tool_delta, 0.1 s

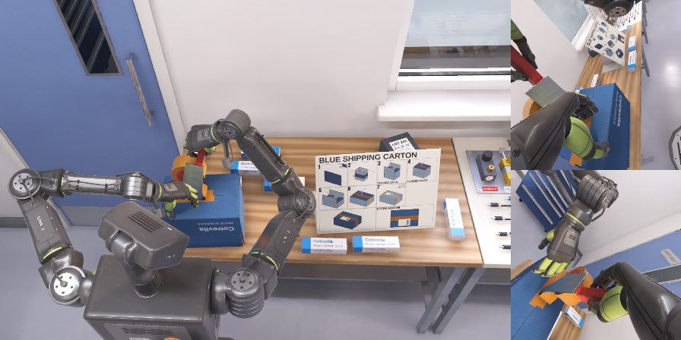R -241 1093 931, -11 93 35, -99 -11 0, 17, tips 16 32 124, 22 64 125, 4 62 124, -13 58 121, -28 60 109. L -312 1233 819, 0 100 1, -82 1 -58, 60, tips 15 -10 124, 21 -84 125, 4 -84 125, -12 -85 122, -28 -87 109. Base. Camera 2331, -5 79 62, 100 7 0

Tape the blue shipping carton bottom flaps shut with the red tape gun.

R497513493500501500485t500527489i499486496m501492497r500500500l500500500 L500500500500500500501i500500500m501499501r500500500l500500500 B500500500
